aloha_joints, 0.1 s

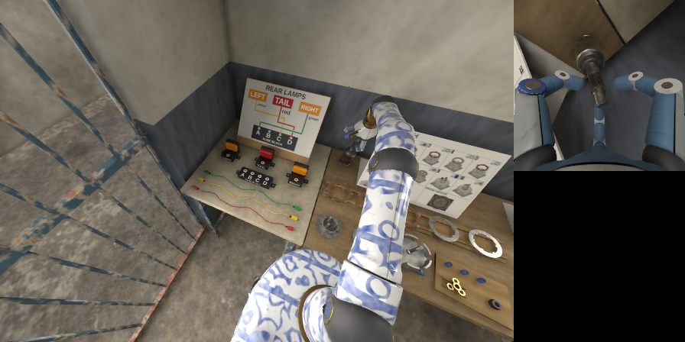R joints 1 66 7 37 -8 59 -13, 784 16 953, 31 0 -95, 91 29 30, 47, tips 0 -32 133, 27 16 133, -27 16 133. Torso joints 568. Base. Camera 7 181 1583, 54 25 -81, 42 -91 0
[0.014, 1.159, 0.122, 0.645, -0.134, 1.027, -0.227, 0.33, 0.000, -0.032, 0.133, 0.027, 0.016, 0.133, -0.027, 0.016, 0.133, 0.568, 0.000, 0.000, 0.000]

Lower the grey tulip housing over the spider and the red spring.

[0.017, 1.196, 0.116, 0.654, -0.116, 0.986, -0.163, 0.26, 0.000, -0.027, 0.133, 0.022, 0.013, 0.133, -0.023, 0.013, 0.133, 0.568, 0.000, 0.000, 0.000]
